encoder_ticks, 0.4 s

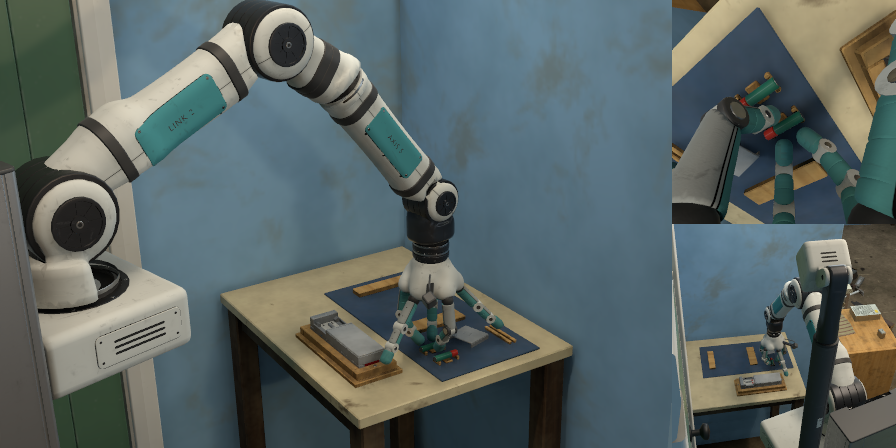R joints 8 56 86 0 38 -84, 652 -82 23, 0 0 -100, 24 97 0, 24, tips 0 -19 147, 113 -36 130, 12 17 146, -12 16 147, -111 -36 131. Torso joints 740. Camera -486 -1097 828, 63 69 -36, 72 -69 -4
2137,2685,3022,2046,2484,1095,24,0,-19,147,113,-36,130,12,17,146,-12,16,147,-111,-36,131,740

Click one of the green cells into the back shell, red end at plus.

2138,2692,3020,2047,2477,1095,11,0,-12,143,107,-35,135,8,11,143,-7,10,143,-109,-35,132,740
